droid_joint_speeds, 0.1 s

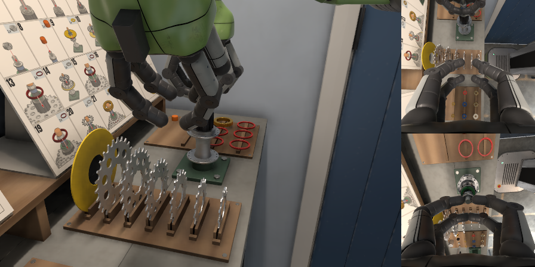R joints -18 0 56 54 125 141 -34, 517 -55 138, 0 0 -100, -100 5 0, 11, tips 18 -13 130, 18 14 131, -18 6 131, -18 -6 131. L joints 9 -19 86 37 84 -135 51, 497 129 190, 0 -53 -85, -100 0 0, 12, tips 18 14 147, 18 -14 146, -18 -14 146, -18 14 146. Torso joints 795. Base. Camera 397 435 300, 22 -89 -41, -97 -24 2

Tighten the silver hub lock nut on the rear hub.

[0.07, 0.24, -0.47, 0.34, -0.10, 0.17, 2.03, 1.00, 0.000, 0.011, -0.011, 0.000, -0.019, -0.011, 0.000, -0.010, -0.010, 0.000, 0.010, -0.010, 0.00, 0.00, 0.00, 0.00, 0.00, 0.00, 0.00, 0.90, 0.000, 0.000, 0.000, 0.000, 0.000, 0.000, 0.000, 0.000, 0.000, 0.000, 0.000, 0.000, 0.000, 0.000, 0.000, 0.00]
